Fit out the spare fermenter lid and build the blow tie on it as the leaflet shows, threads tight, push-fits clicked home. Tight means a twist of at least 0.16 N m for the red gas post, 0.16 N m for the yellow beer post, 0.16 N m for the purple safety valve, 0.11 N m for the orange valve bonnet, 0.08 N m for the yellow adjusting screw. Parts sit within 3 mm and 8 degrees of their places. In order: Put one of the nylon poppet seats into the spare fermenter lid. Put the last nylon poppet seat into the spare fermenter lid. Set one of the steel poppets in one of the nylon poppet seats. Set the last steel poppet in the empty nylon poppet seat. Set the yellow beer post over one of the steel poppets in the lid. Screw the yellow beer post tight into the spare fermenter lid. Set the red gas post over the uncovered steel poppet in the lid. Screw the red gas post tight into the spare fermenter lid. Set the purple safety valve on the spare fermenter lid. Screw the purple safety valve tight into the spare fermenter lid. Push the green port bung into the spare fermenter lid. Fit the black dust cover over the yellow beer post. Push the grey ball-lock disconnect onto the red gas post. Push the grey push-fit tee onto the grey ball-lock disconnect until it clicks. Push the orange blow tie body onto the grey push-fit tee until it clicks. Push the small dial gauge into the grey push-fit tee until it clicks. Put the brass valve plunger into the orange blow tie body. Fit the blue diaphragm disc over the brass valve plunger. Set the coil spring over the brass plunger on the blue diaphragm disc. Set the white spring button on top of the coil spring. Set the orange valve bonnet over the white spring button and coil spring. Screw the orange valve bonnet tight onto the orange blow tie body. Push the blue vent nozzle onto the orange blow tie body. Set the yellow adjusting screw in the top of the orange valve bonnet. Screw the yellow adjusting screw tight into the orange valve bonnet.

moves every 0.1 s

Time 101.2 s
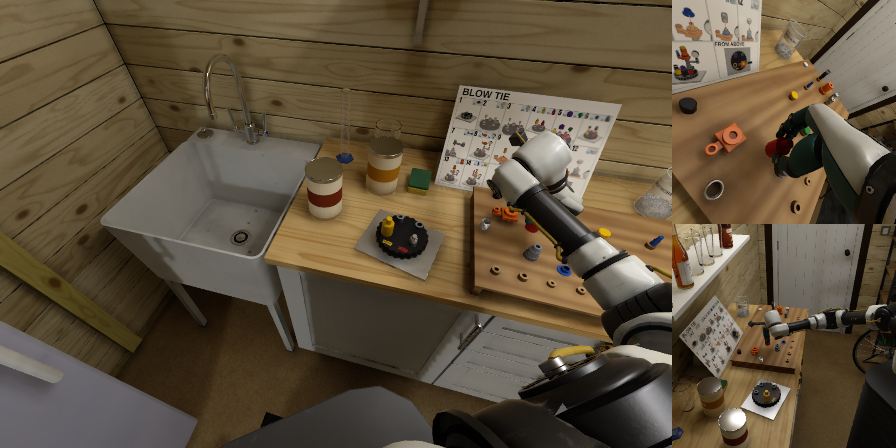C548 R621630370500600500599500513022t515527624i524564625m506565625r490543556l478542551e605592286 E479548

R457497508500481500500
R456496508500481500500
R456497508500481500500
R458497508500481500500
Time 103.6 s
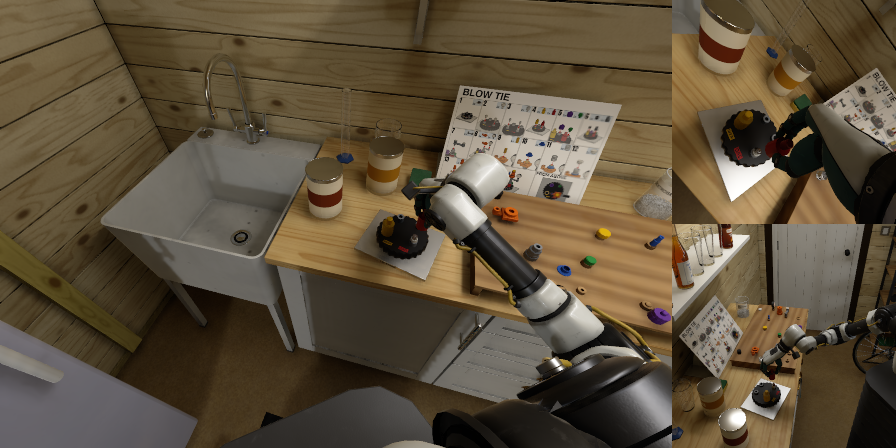C548 R554627369502600501490500599022t515527624i524564625m506565625r490543556l478542551e594609280 E479548

R494505499t500511498
Ri499495499m500494498
hold
hold
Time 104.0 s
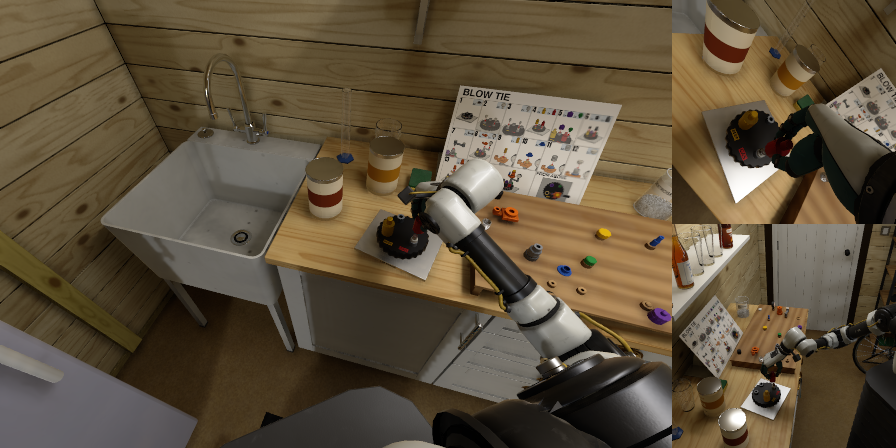C548 R553629369502600501489499599023t514526625i524564625m507564625r490543556l478542551e592612279 E479548

hold
hold
hold
R495502497500500499500
R493506495
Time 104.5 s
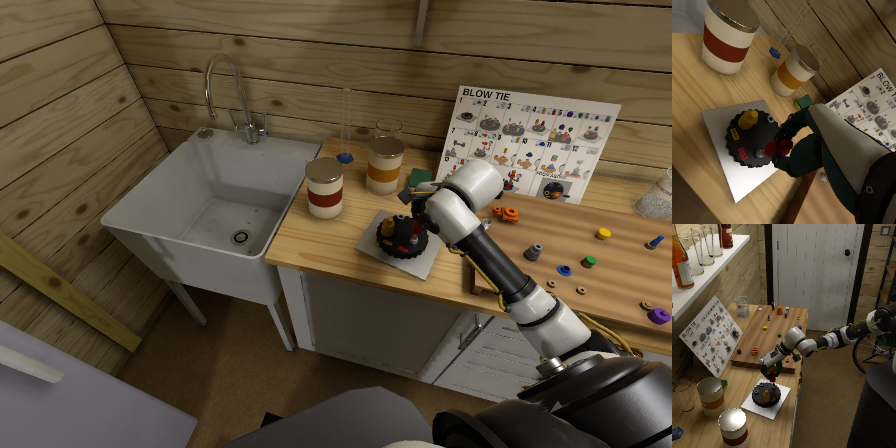C548 R553629368502600501489500599023t514526625i524564625m507565625r490543556l478542551e591613279 E479548

R494511496
R497513498t502512497m499494498
R499514499
R499513500
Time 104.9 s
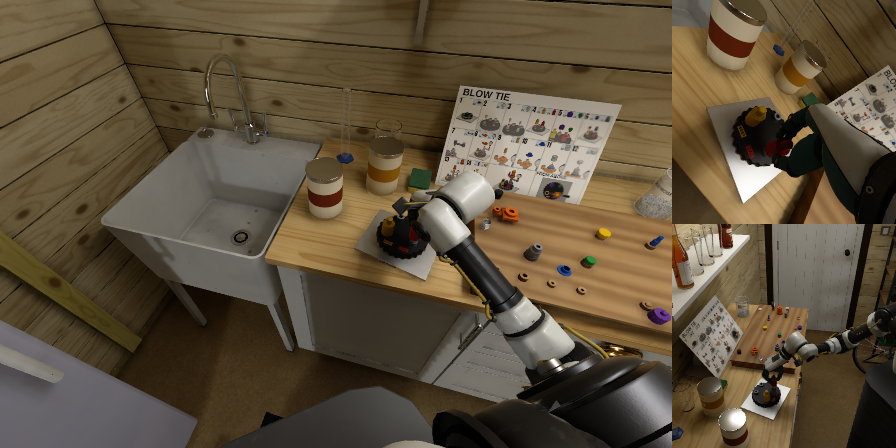C548 R551635367502600501489500599023t515527624i524564625m506565625r490543556l478542551e587617276 E479548

R499509500
R499504499
R499502499
R499502500
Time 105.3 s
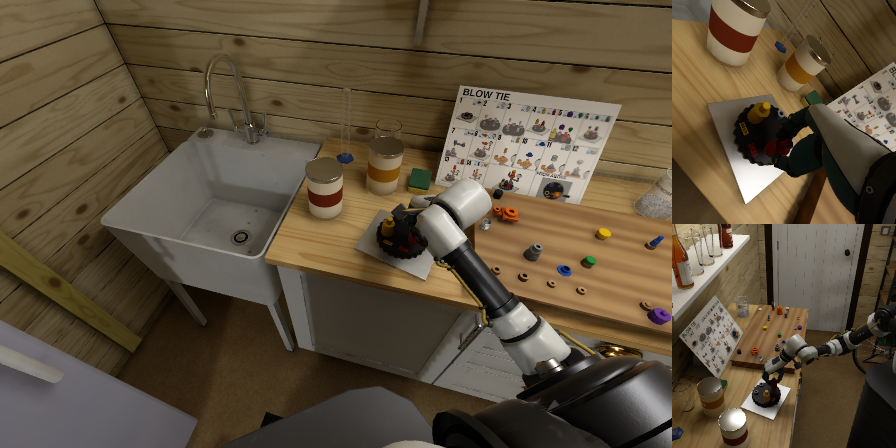C548 R552638367503600501489500599023t515527624i524564625m506565625r490543556l478542551e586618275 E479548

R499503500
R499502500
hold
hold
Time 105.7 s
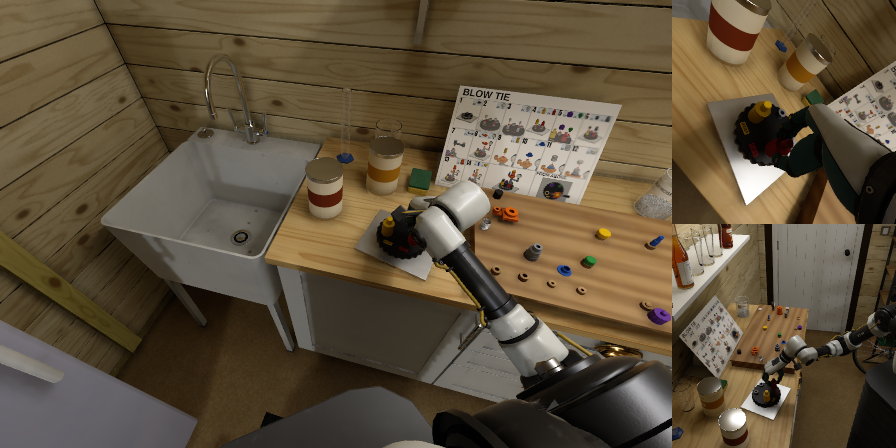C548 R552639367503600501489500599022t515527624i524564625m506565625r490543556l478542551e585619275 E479548

R499500499500500501500t501511497
R499500499499504502500
R500500500500521502500t501512497i499494498m500493497
R500500500500540501500t501514497i498492498m500492497
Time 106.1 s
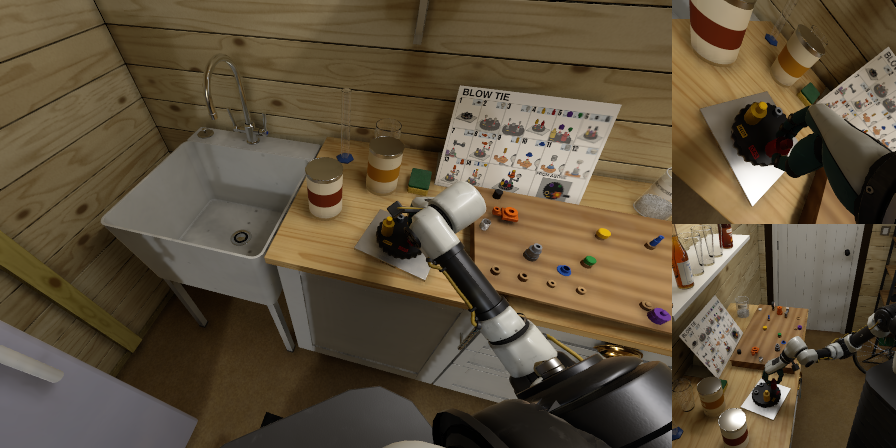C548 R551639368500600501508499600022t515527624i524564625m506564625r490543556l478542551e582621275 E479548

R499500499500553500500t501516496m500492497
R498500499499558500500i498492497
R499500499499558499500
R499500499499557499500t502513496i499493497m500493497
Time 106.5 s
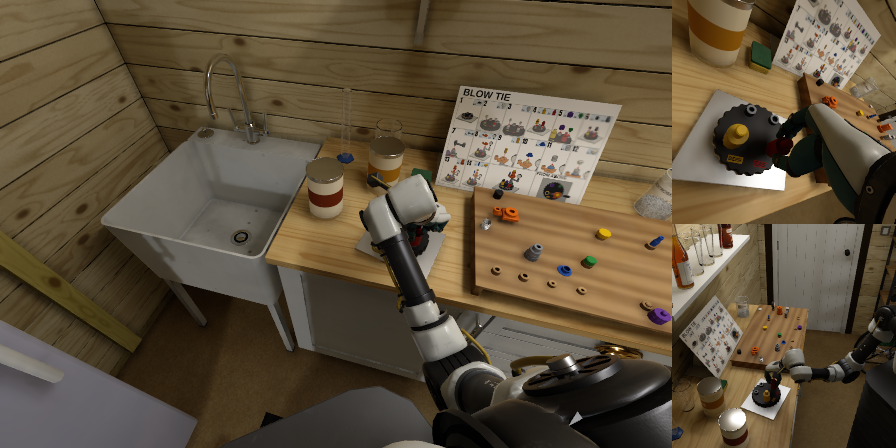C548 R552639368499600500577500564022t514527624i523564625m507565625r490543556l478542551e552629281 E479548

R499499498500540499500t501506499i500497500m500497499
R499499498500516499500t500499500i500501501m500501500
R499499498500487500500t500497500i500503500m500502500
R500498498500464500500t501495500i499505500m500504500
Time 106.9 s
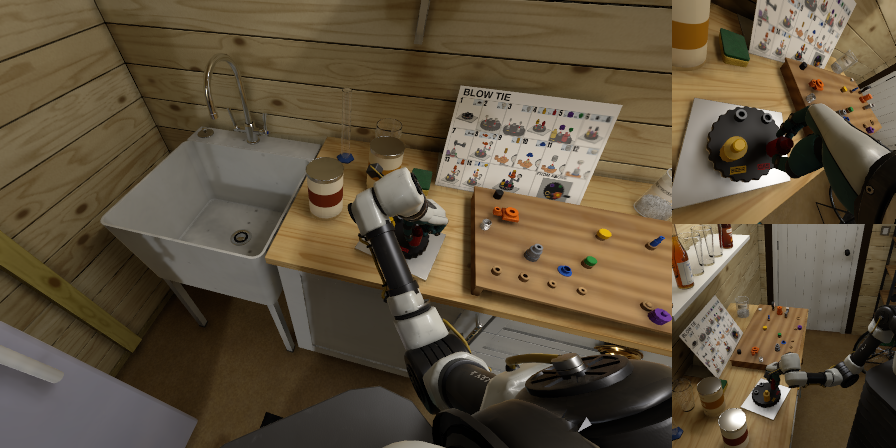C548 R552639367500600500583500556027t514525624i523567625m507567625r490543556l478542551e545627284 E479548

R500497499500452500500t501494500i500507500m500506500r500498503l500499502
R500497499500449500500t501497500m500505500r500499503l500498505
R499498499500447500500i501502500r500498506l500499504
R499498499501447500500r500499504
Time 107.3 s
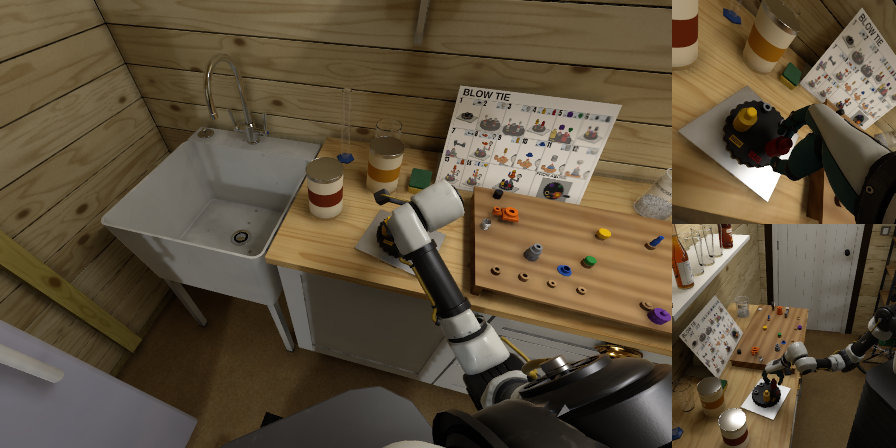C548 R552639367501600500524500597037t515521624i524573625m507573625r490541561l478540556e567627276 E479548

R498498500501448500500l501500502
R498498499500449501500r500500502
R498498499500450501500m500499500r500500502l500500502
R498497499500452501500r500500502l500500502
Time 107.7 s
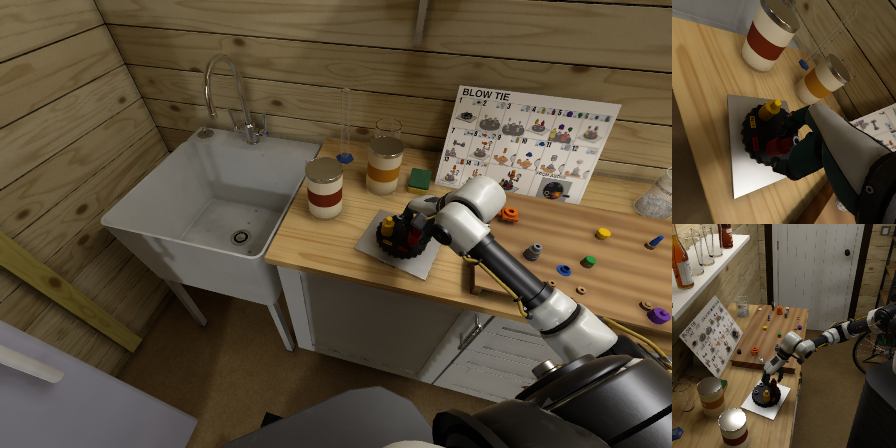C548 R551639367501600500454500589036t515521624i524572625m507572625r490541564l478540558e598608276 E479548

R498497501500454501500r500500502
R499498501500456501500
R500498502500456501500r500499501
R500498501500455500500l501499501
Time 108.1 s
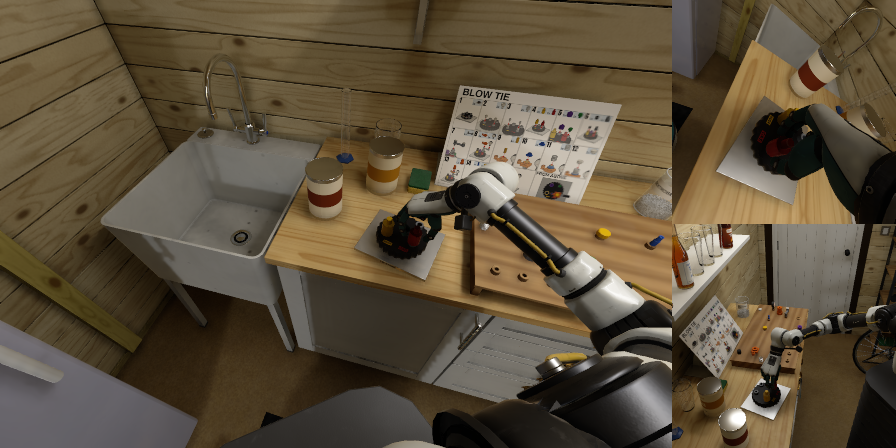C548 R552639367501600500410500544036t515521624i524572625m507572625r490540566l478540559e603597283 E479548

R499497501500453500500t500505500i500495500m500495500r500500501
R498498500500451500500
R498498500499452500500i500495500m500495500
R498498499499468500500t500504500i500494500m500495500
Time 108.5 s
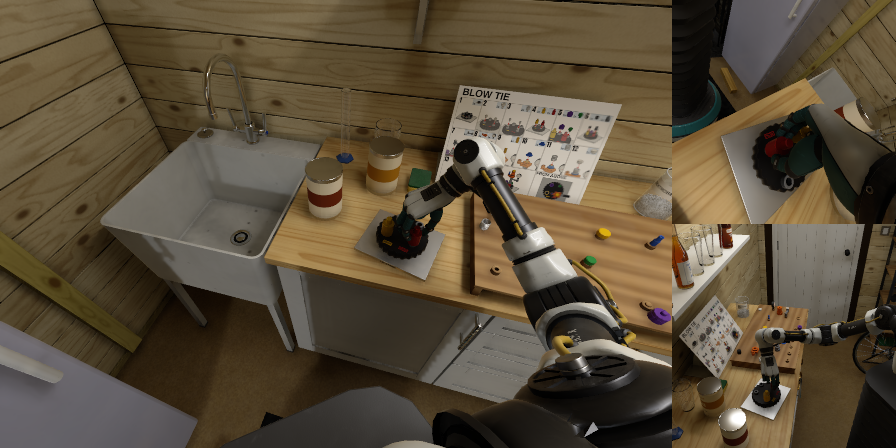C548 R551639367500600500402500480027t515525624i524567626m507567625r490540566l479539560e588603297 E479548

R499498499500491500500t500499500m500495500
R500499498500518499500i500494500m500495500
R501499498500539499500t499506499i499498499m500499499r500500499
R502499498500549499500t500514497i499496498m499497498r500500497l500500498
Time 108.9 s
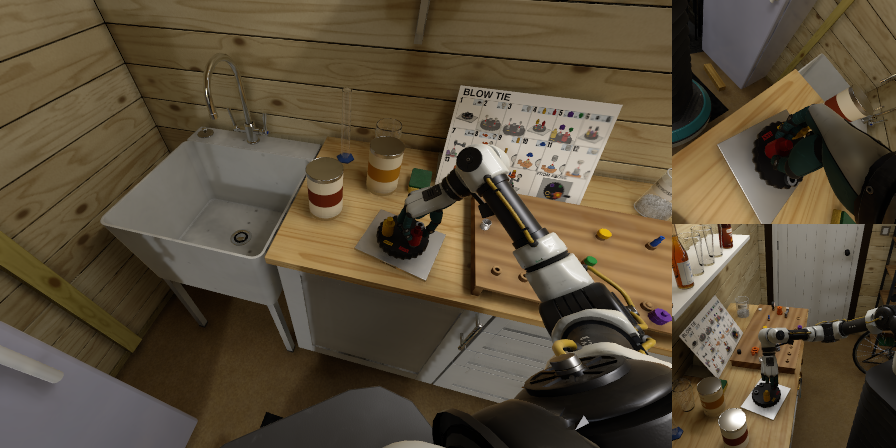C548 R552639367500600500401500510024t514525624i524564626m507565626r490540566l479539560e592602293 E479548

R501499499501549500500t502519495i498494497m499493496
R499498500501547500500i498491498m499490496r500500497l501500497
R499498500501545500500t503515496i498491497r500500497
R499498500500545500500r500500497l501501497
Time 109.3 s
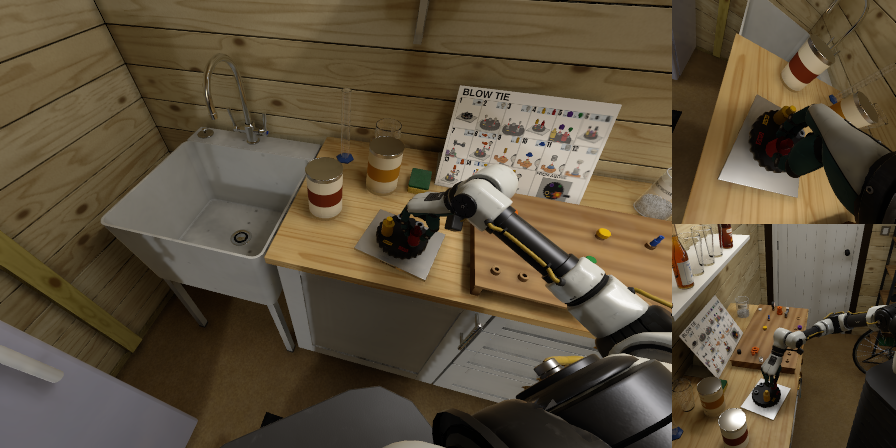C548 R552639367500600500427501568022t515528624i524564625m506565625r490540562l479539556e604597281 E479548

R499498500501545500500r500500497
R499498500501547500500r500500497l500500498
R499498500501548500500l500500498
R499498500500550500500r500501497l500500498
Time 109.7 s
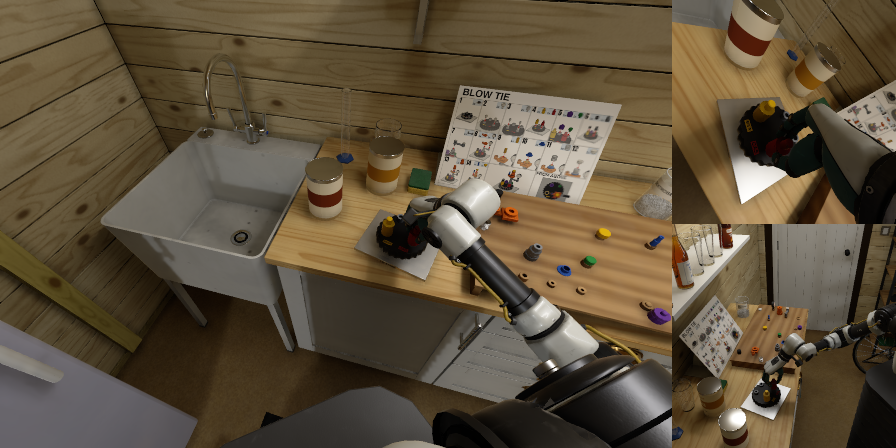C548 R551639367499600500485500599022t515528624i524564625m506565625r490540559l479540553e593612275 E479548

R499498500500551499500
R499498500500552499500
R499498499500551499500r499501499l500501499
R500498499500551499500
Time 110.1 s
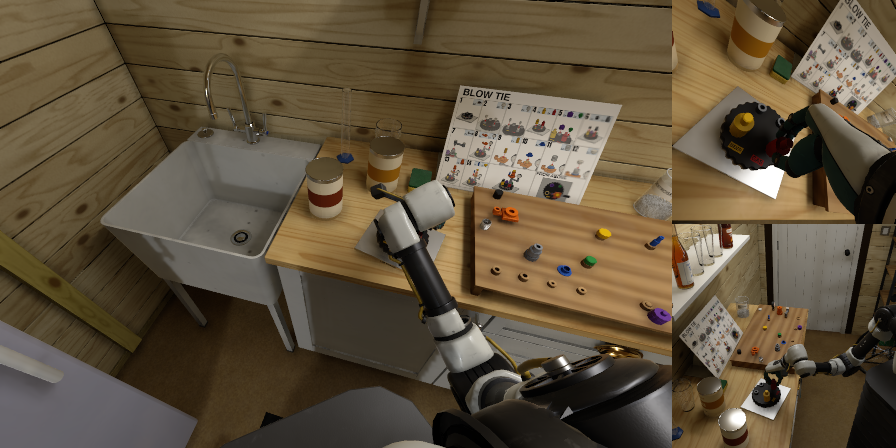C548 R552639367499600501555500583022t515528624i524564625m506565625r490541557l479540552e561628277 E479548

R500498499499551499500
R499498499499543499500t501509498i499494499m500495498
R499497499500524499500t500502500i500499500m500499500
R499497499500498499500t500498500i500502500m500502500
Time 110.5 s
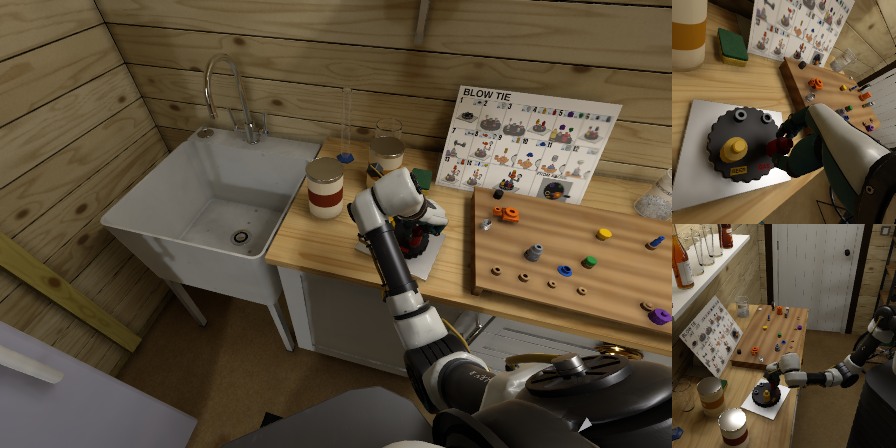C548 R552639367500600500587500549024t514527624i524565626m506566626r490542556l478541552e544627284 E479548

R500498499500471499500t501496500i500504500m500503500
R500498498500451500500t501494500i500506500m500506500r500499502l500499501
R501498499500443500500i500505500m500506500r501498503
R500498499500442500500t500498500m501503500r500499506l500499505
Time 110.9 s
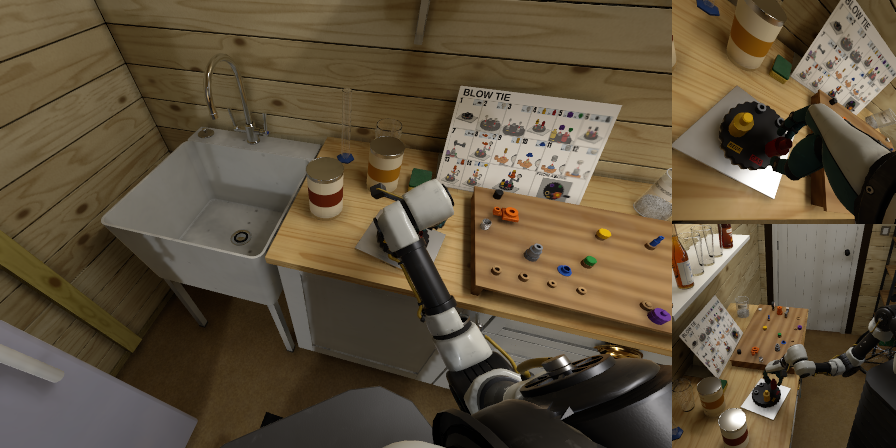C548 R552639368500600500538500592036t515521624i524571625m506572626r490540559l478540553e561628278 E479548

R499499499500444500500r500500504
R498499499500446500500r500499503
R497498499500448501500r500500502l501500502
R497498499500449501500r500500502
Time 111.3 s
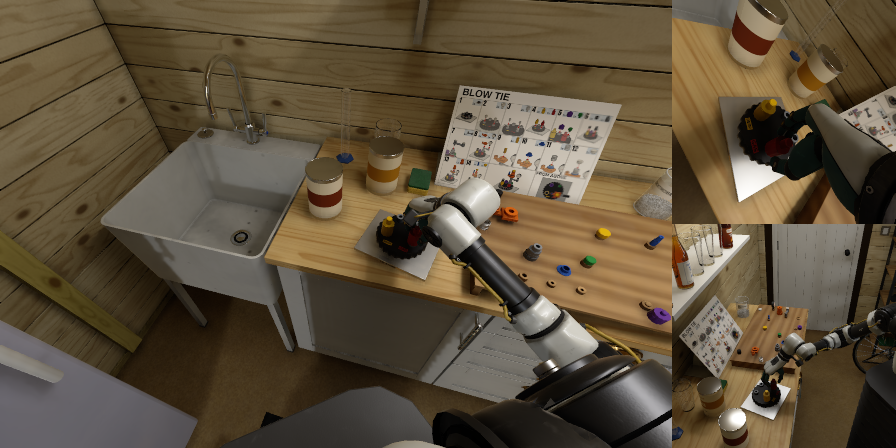C548 R552639367501600500464501593036t515521624i524572625m506572626r490540563l479539557e593612275 E479548

R498498499500451501500r500500502l500500502
R499498500500455501500r500500502l500500502
R499498501500456501500
R499498501500457501500
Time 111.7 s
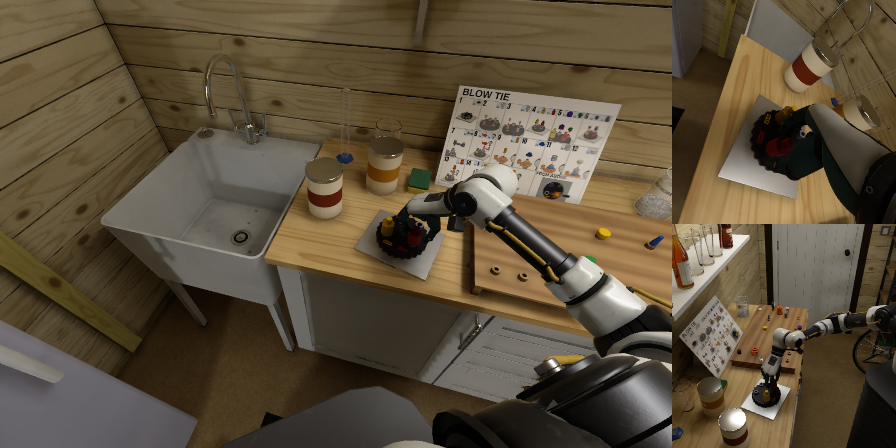C548 R552640367501600500415501553036t515521624i524572625m506572626r490540566l479539559e604597282 E479548

R499498501499456501500
R499498500499453500500t500505500i500495500m500494500
R498497500500447500500
R498497499500455501500i500495500m500494500
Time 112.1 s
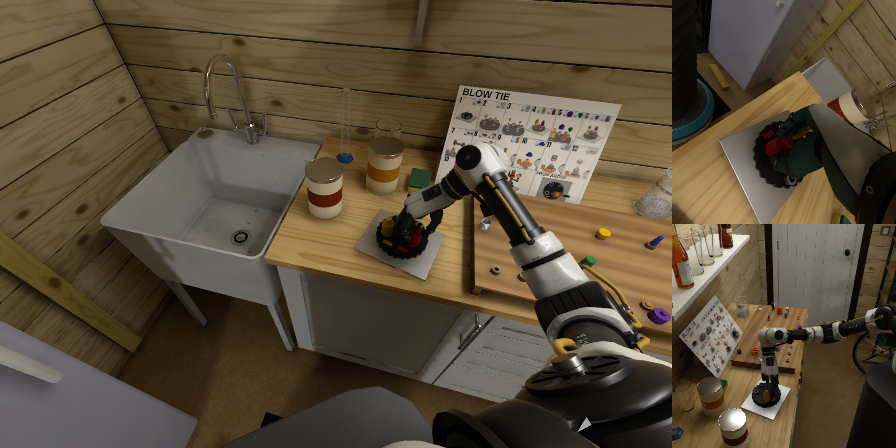C548 R551639367500600500401500488027t516525624i524567625m506567626r490540566l479539559e591603294 E479548

R498498499500475501500t499504500i500495500
R499499499500493499500t499499500i500495500m500500499
Ri500495500
Rt499506499i499498499m500497499
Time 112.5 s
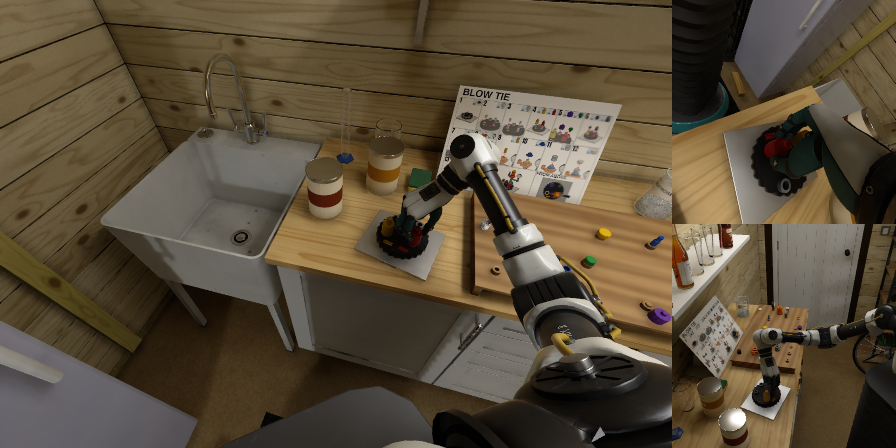C548 R551639367500600500403500475027t516523625i524564626m506566625r490540566l479539559e584604300 E479548

Rt500513497i499496498m500493498r500501498l500500498
Rm500494499r500500497l501500497
R500498499500500500500t501512497i499495499r500500497
Rt501513497i499494498m499494498r500500497l501501497
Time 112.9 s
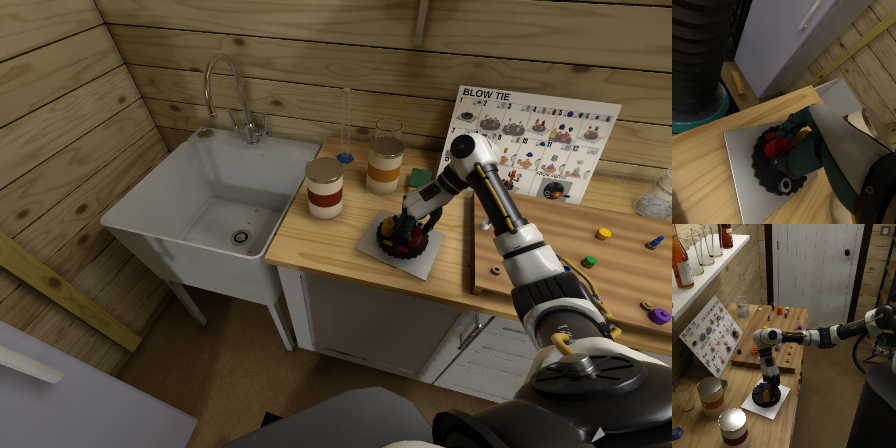C548 R551639367500600500403500475024t516526624i524565625m507564625r490540563l479539557e584604299 E479548

R500499499500511500500i499493498r500500497
R500499499500530499500r500500497l500500498
R500498499500544499500t501514497r500500497l500500498
R500499499501549500500t501515496i499493498m500493498l500500498
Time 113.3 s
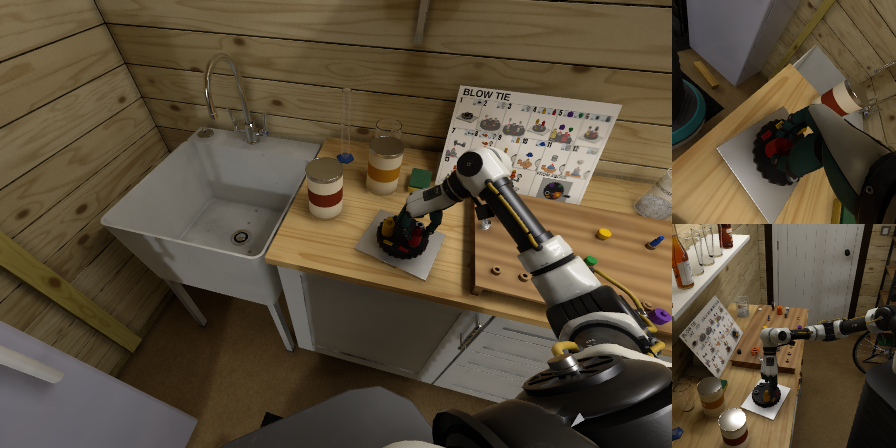C548 R552639367501600499402501519023t515526624i524564625m506564625r490540559l479540554e594602292 E479548

R500499499501548500500t502517495i499492498m500492497r500501498l500501498
R500499499501545500500m500491497l500501498
R499499499500544500500r500501498
R499499499500545500500i498491497r499501499l500501499
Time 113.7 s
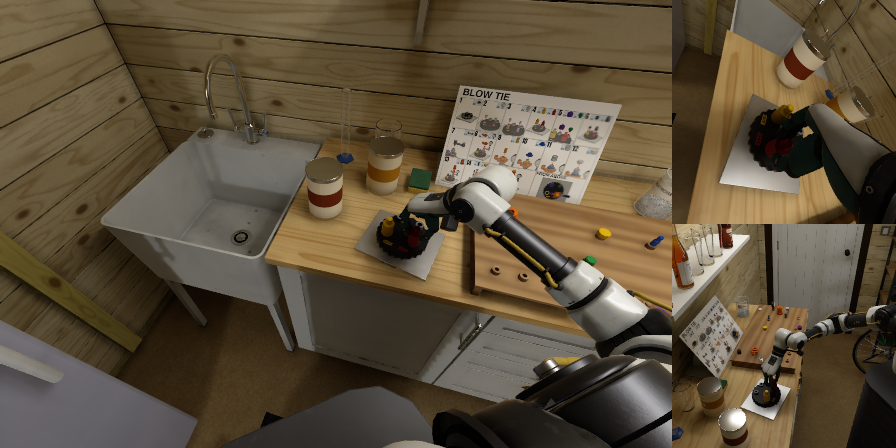C548 R552639367500600499433501574023t515527624i524565625m506565625r490541557l478541551e604598280 E479548

R499499499501546500500
R499499499501548500500t503516496r500502499
R499499499500550500500
R499498499500552499500
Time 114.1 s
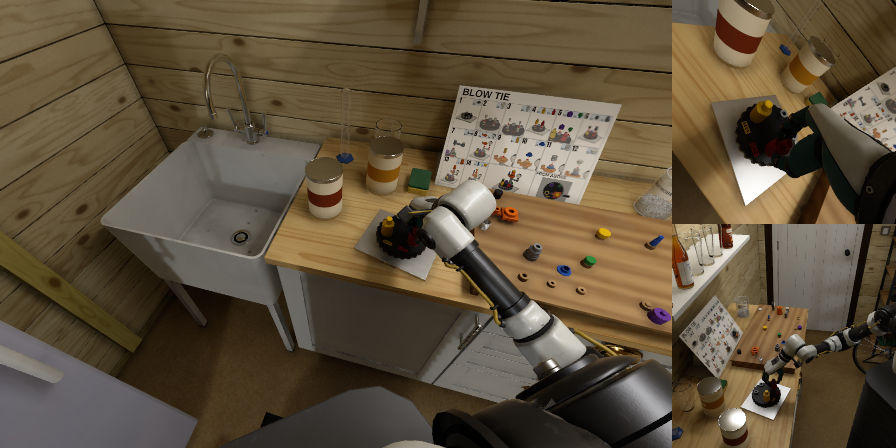C548 R551639367499600500494500600023t516527624i523565625m506565625r490543556l478542551e590615274 E479548

R499498499500552499500
R499499499499552499500
R499499499499552499500
R499499498499552499500
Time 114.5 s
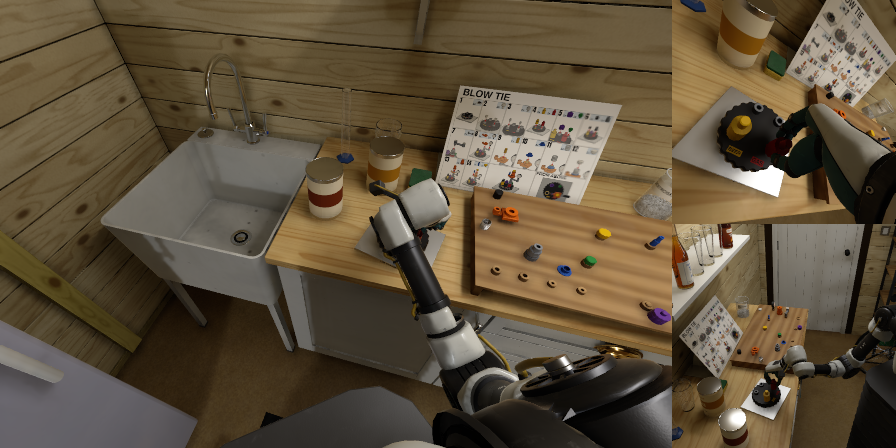C548 R552639367499600500562500578023t516526624i523564625m506564625r490543556l478542551e558629278 E479548

R498498498500550499500t501514496i499493498m499492497
R498498499500534499500t500506499i500497499m500497499
R498498499499514499500t500499500i500501500m500501500
R499498498499485500500t501497500i500503500m500502500
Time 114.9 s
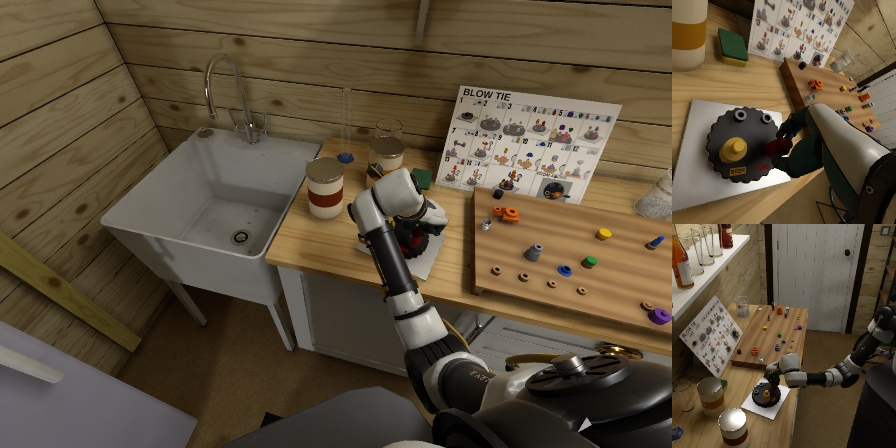C548 R552639367500600500586500551026t515525624i524566625m506566625r490543556l478542551e544627284 E479548

R499498498500460500500t501495500i500505500m500504500
R500499498500445500500t500495500i500506500m500507500r500499504l501498502
R500498499500442500500t499498500m500505500l501497503
R500498499500443500500r500498507l500499504
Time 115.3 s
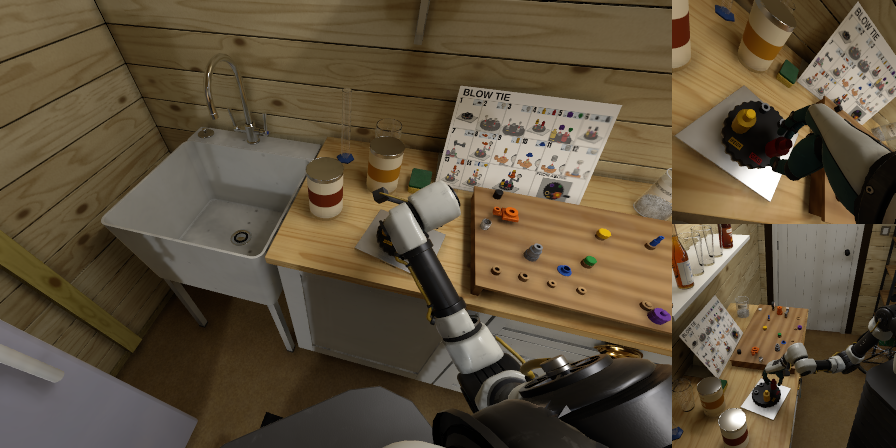C548 R552639368500600500529500596036t515521624i524572625m506572625r490542560l479539554e564627277 E479548

R499498499500445500500l500499503
R498498499500447501500r499500503
R497498499500448501500r500500502l500500502
R497498499500451501500r500500502l500500502
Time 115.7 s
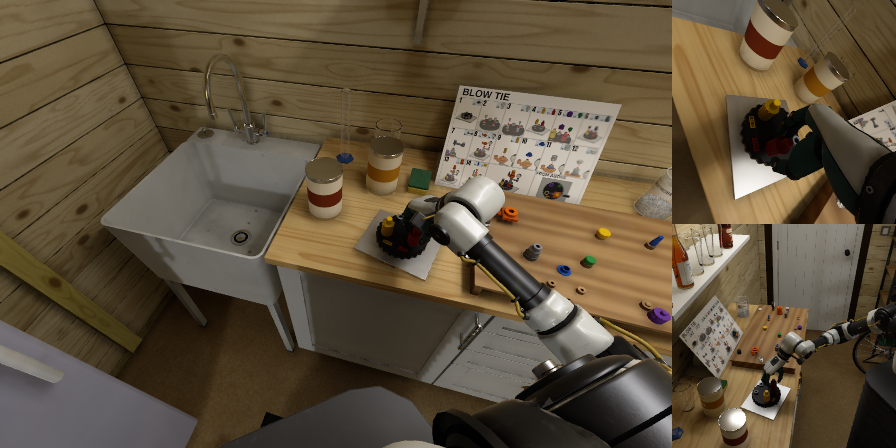C548 R551640367501600500455501589036t515521624i524572625m506572625r490541564l478539557e597609276 E479548

R498498500500454501500
R500498501500457501500l501500502
R500498501500457501500r500499501
R500498501500456500500l500500502
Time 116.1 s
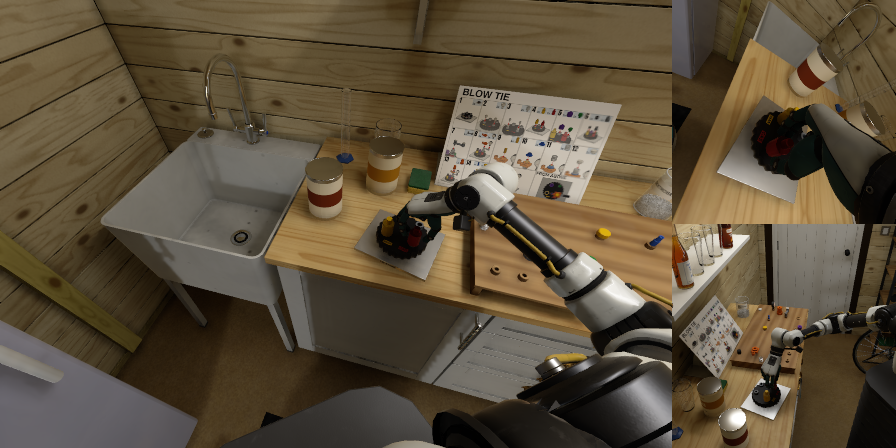C548 R552640367501600500411501547036t515521624i524572625m506572625r490540566l479539559e603597283 E479548

R499498501500455500500t500505500i500495500m500495500l500500501
R498498500500450500500
R498498499500449501500t500505500i500495500m500495500
R498498499499464501500t500504500i500495500m500495500
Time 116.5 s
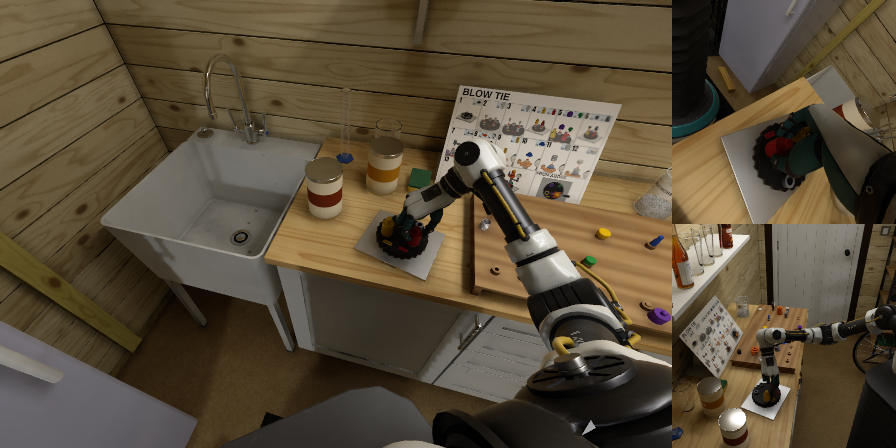C548 R551639367499600501402499481026t515525625i524567625m506567625r490540566l479539560e589603296 E479548

R498498499499488500500t500499500i500495500m500495500
R500499499500518499500i500495500m500495500
R501499499500539498500i500501500m500494500
R502499498500548499500t500509498i499498499m500498498r500500499
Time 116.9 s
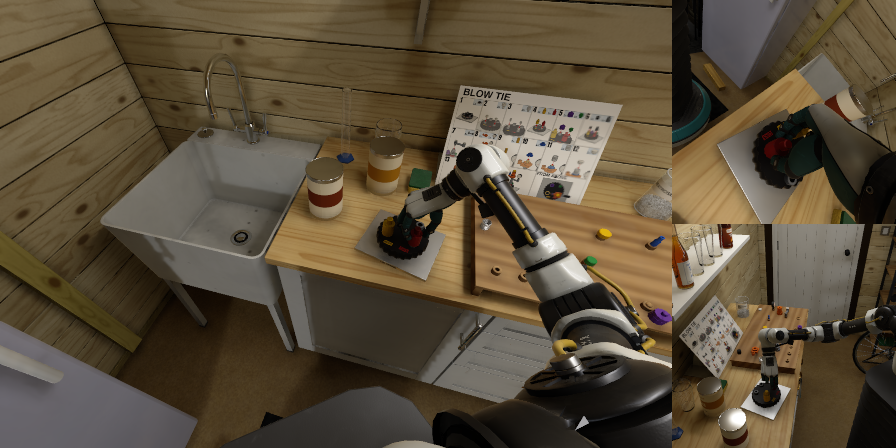C548 R551639367500600500400500510026t515524625i524565626m506564627r490540566l479539560e592602293 E479548

R501499499501549500500t501515497i499494498m500494497r500500497l500500498
R500499499501548500500t502519495i499491497m500490495l501500497
R499499499501545500500i499490497r500500497
R499499499500544500500t503516496m499488495r500500497l501501497
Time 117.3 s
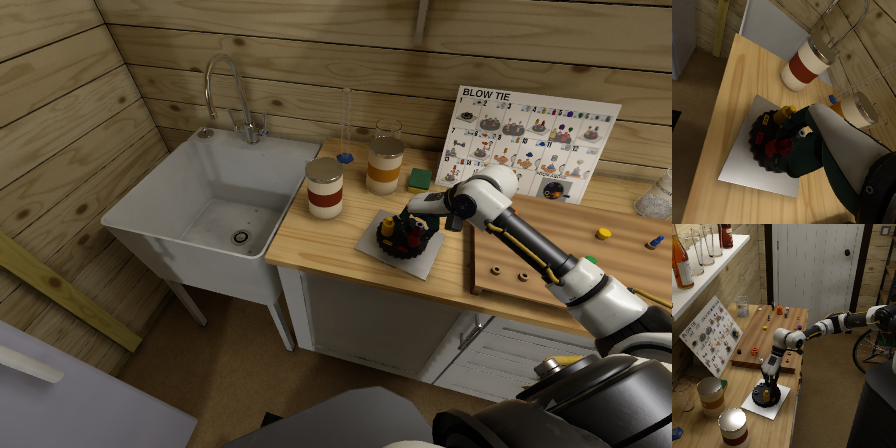C548 R552639367500600500427500569023t515527624i524564625m507565626r490540563l479539557e604597281 E479548

R499499499500545500500r500500497
R499499499501547500500r500500497l500500498
R499499499501549500500r500500497l500500498
R499499499501551499500
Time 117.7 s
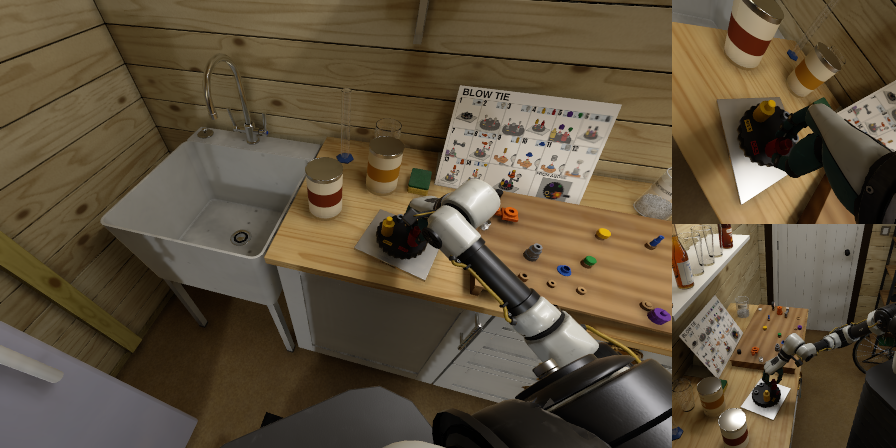C548 R551640367499600500485500599023t515527624i524564625m506565626r491540559l479540554e593612275 E479548

R499499499500552499500m500489496r500501498l500501498
R499499499500553499500
R499499499500553499500
R499499498500551499500r499501499l500501499
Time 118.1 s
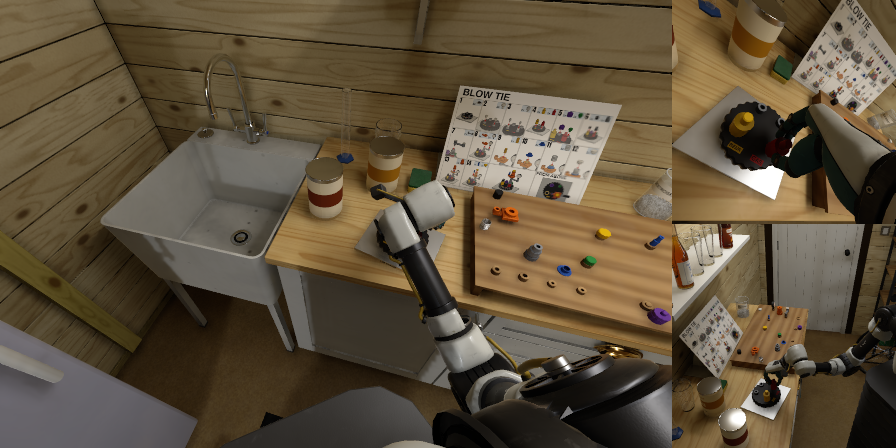C548 R552640367499600500554500584023t515527624i524564625m507565626r491541558l479541552e561628277 E479548

R499499498499552499500
R499498498499545499500t502510498i499495499m499493498
R498498499500526499500t500502500i500499500m500499500r501500500l500499500
R499498498500499499500t500498500i500502500m500502500r501499501l500499501
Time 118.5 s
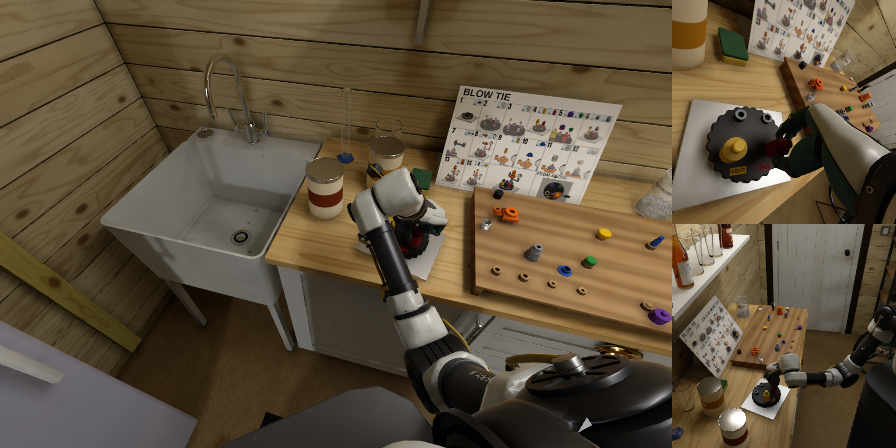C548 R552640367500600500587500549025t515526625i524565626m507566626r490541557l478541552e544627284 E479548

R499499498500471500500t500496500i500504500m500503500
R500499498500452500500t500494499i500507499m500507499r500500502l501500501
R500498499501444500500t500496500i500506500m500507499r500499502l500500502
R500497499501443500500t500499500m500504499r499501504l501498503
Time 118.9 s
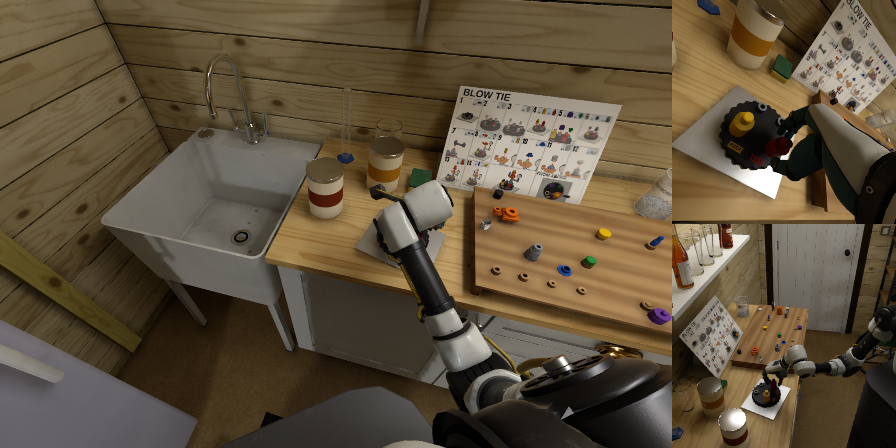C548 R552640368500600500538500593037t515521624i524572625m507573625r491540559l478540554e560628277 E479548

R499498499500445500500i499501500r499500504l500499505
R498498499500447500500m500499500r500499503
R498498499500448501500r500499503l500500503
R498498499500449501500r500500502
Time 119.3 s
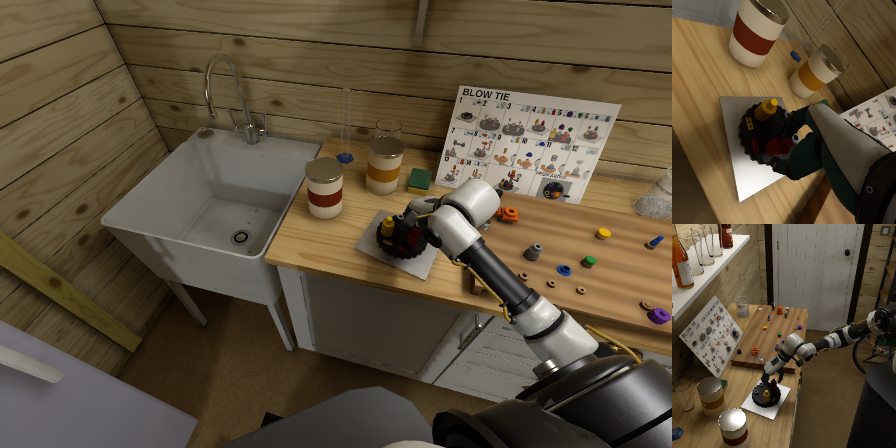C548 R552640367501600500464501593036t515521624i523572625m507572625r490539564l478539558e593612275 E479548

R499498500500452501500
R499498501500455501500r500501502l500500501
R499498501500457501500
R499497501500457501500
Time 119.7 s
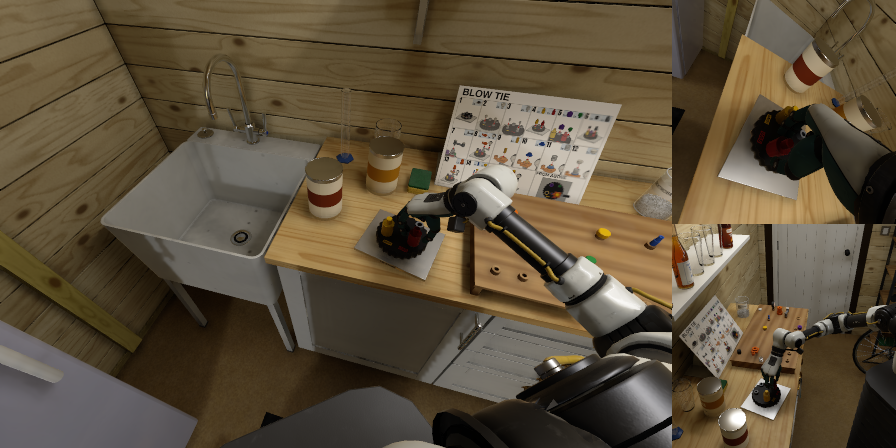C548 R551640367501600500415501553036t515521624i523572625m507572625r490540566l478539560e604598282 E479548

R500498501500457500500
R499498500500453500500t500505500i500496500m500495500
R498498500500447500500
R497498499499455501500i500496500m500495500
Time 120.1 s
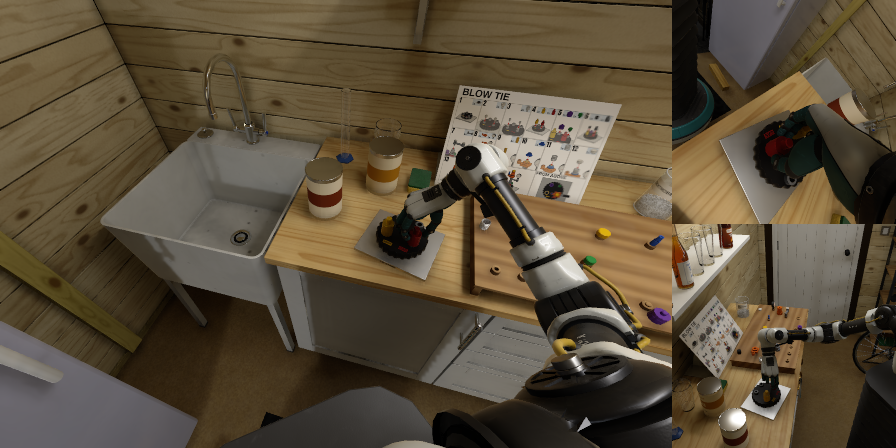C548 R551640367500600501401500487028t515525624i523569625m507568625r490540566l478539560e591603294 E479548

R497498499499476500500t500504500i500496500m500495500
R499498499500493499500t500499500i500496500m500495500
Ri500496500m500495500
Rt499500500i500496500m499500500
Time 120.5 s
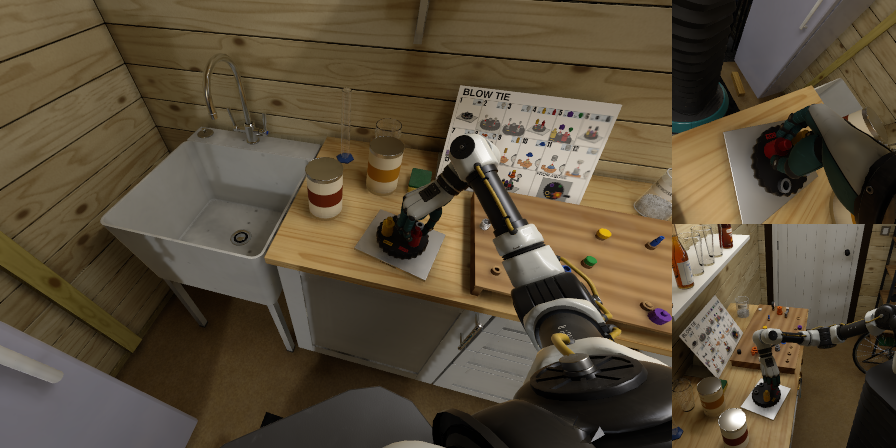C548 R551639367500600500403500475026t515524625i524565625m507564626r490540566l478539560e584604299 E479548

Rt500502499i500501500m500499499
R500499499t500509498i500498499m500496498r500500499l501500499
Rt501514497i499495499m500493498r500500497l501500497
Rt500508499i500497499m500495499
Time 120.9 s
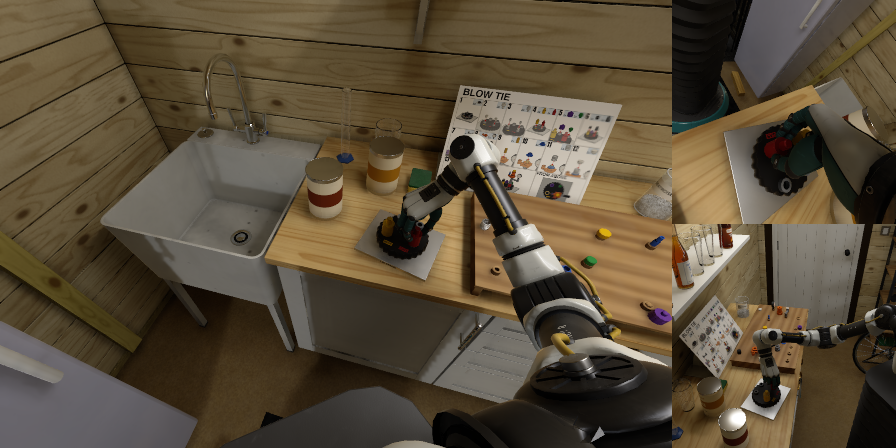C548 R551640367500600500403500475023t515526624i524565625m506563625r490540564l479539558e584604299 E479548

R500499498t500509498i499496499m500495498r500500497l501500497
R501499498t501510498i499495499m500494498r500500497
Rt501511497m500493497r500500497l500500498
Rt501513497i499494498m499492497r500500497l500500498
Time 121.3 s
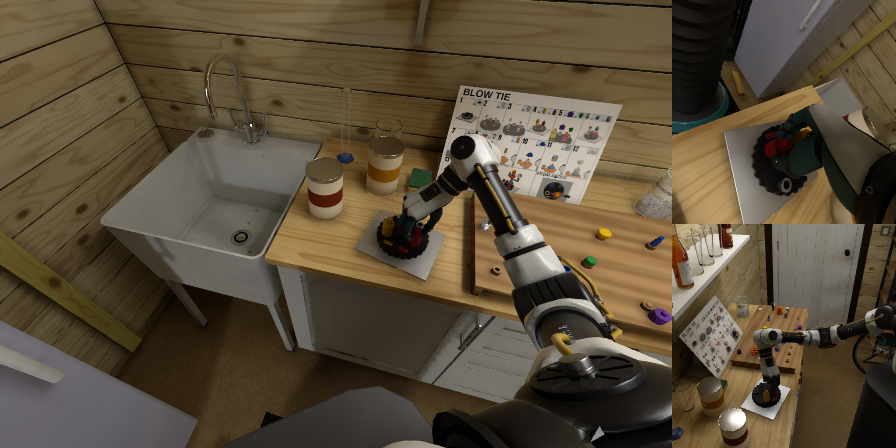C548 R552640367500600500403500475023t515526624i523565625m507564625r490540561l479539555e585604299 E479548

Rt501514497i499493498m499491497r500500497l500500498
Rt502516496i499492498l500501498
R500499499500503500500m500491496r500501498l500501498
R500499499500520500500m500490496
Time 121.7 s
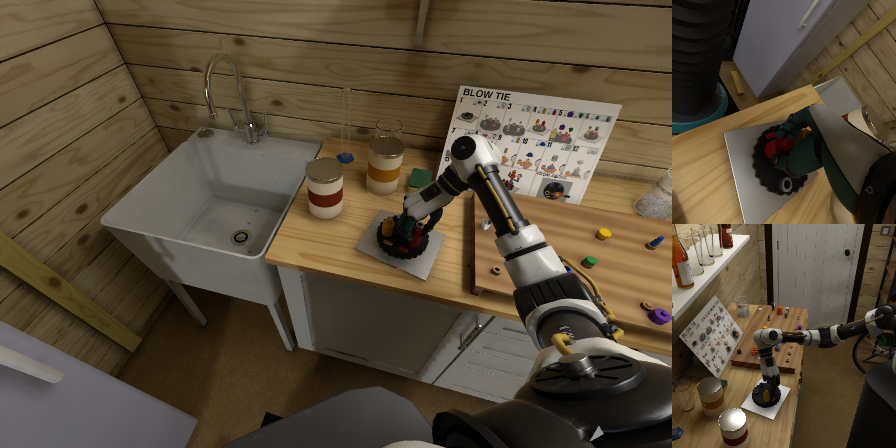C548 R552640367500600500402500479022t515527624i524564625m506563625r491541558l479540552e585604299 E479548

R501499499500539499500r499501498l500501499
R501499498500548499500
R501499498501549500500
R500499498501548500500i499491497r500502499l500501499
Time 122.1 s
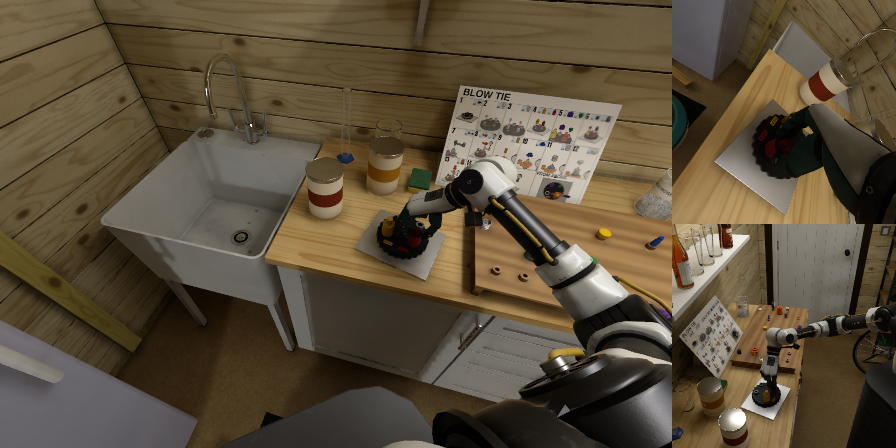C548 R552640367501600500410501543022t515528624i524565626m506564625r490541556l478541551e600599286 E479548

R500499498501545500500
R499499498500544500500
R499499498500545500500
R499499498501547500500
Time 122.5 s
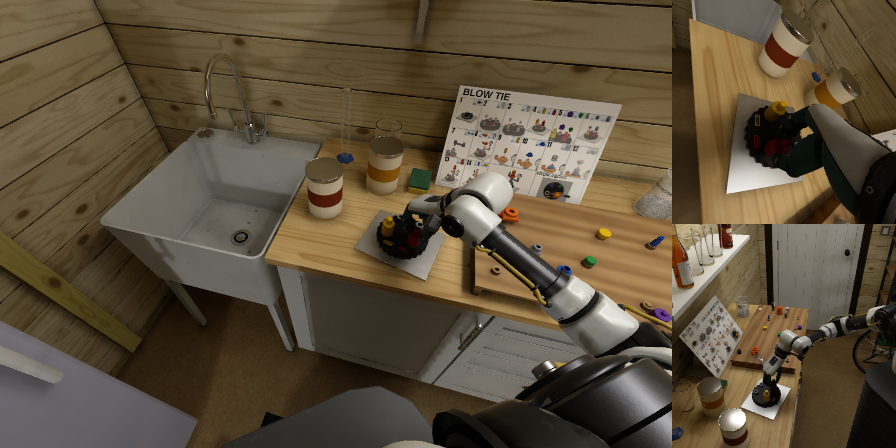C548 R552640367500600500452500588022t515528624i524565625m506564625r490543556l478542551e603602277 E479548

R499499498501549500500
R499499499500551500500
R499499499500552500500
R499499499500552499500
